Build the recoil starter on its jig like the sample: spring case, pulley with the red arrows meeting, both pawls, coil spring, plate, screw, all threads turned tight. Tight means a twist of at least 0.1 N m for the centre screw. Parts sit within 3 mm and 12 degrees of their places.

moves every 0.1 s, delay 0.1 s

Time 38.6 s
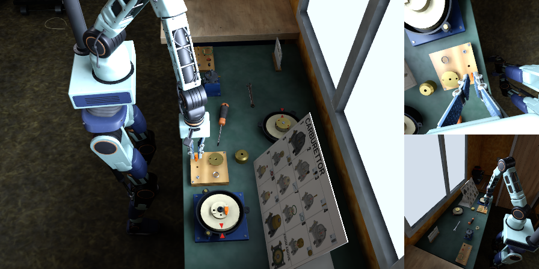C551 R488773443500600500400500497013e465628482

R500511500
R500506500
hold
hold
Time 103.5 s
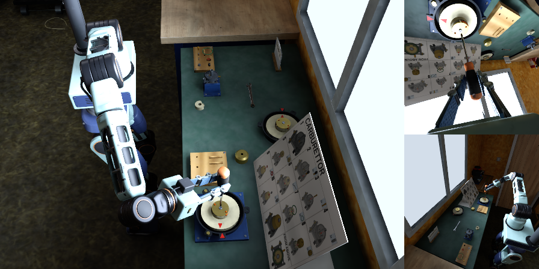C551 R505733389568547555437499578032e432664427

R501506502
R501505501
R501507501
hold
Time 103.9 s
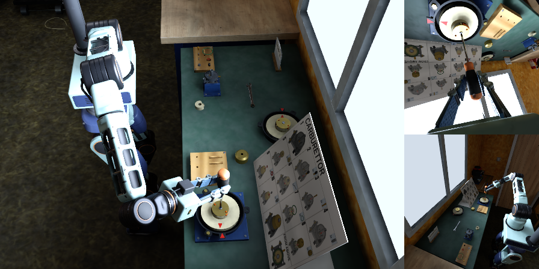C551 R505734389569547555437500578032e432665427

hold
R499507500
hold
R500507500500501502500
R501506500500505502500
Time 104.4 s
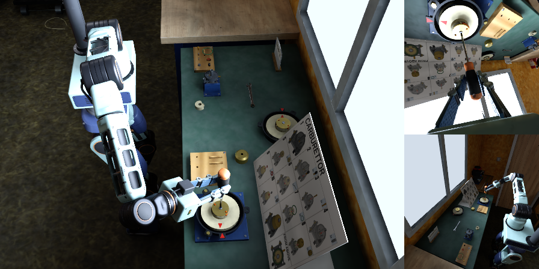C551 R505734389569547555438500578032e432664427

R501504501500509502500
R500504502500514501500e487471511
R499504502500516502500e485468514
R498503502500517502500
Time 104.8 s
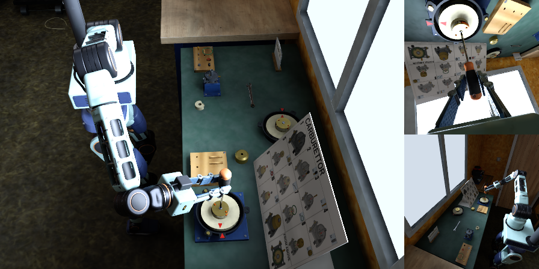C551 R506734390579547541454500589032e427653431

R498503502501518502500
R498503503501518501500
R498503503501517502500
R498503503502518502500
